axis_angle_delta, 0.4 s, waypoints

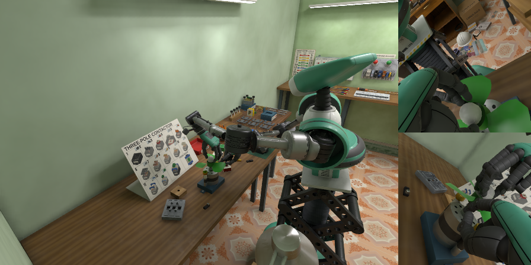R 429 117 899, 30 29 -91, 63 66 42, 0, tips 33 78 94, 29 110 121, 5 40 64, -10 37 58, -22 37 55. L 496 181 971, 0 -1 -100, 100 -6 0, 35, tips 15 -22 124, 24 -71 126, 6 -72 125, -10 -40 66, -21 -39 59. Base. Camera 112 1028 1578, 42 -79 -44, -89 -45 -4

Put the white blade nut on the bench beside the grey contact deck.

right position: 0.0 0.0 0.0; thumb: 0.0 0.0 0.0; index: 0.0 0.0 0.0; middle: 0.0 0.0 0.0; ring: 0.0 0.0 0.0; little: 0.0 0.0 0.0
left position: 0.0 0.0 0.1; rotation: 0.24 -0.97 0.06 0.2; gripper: 2.6; thumb: 0.0 -0.1 0.0; index: 0.0 0.3 0.0; middle: 0.0 0.9 0.0; ring: 0.0 0.0 0.0; little: 0.0 0.0 0.0
base: 0.0 0.0 0.0
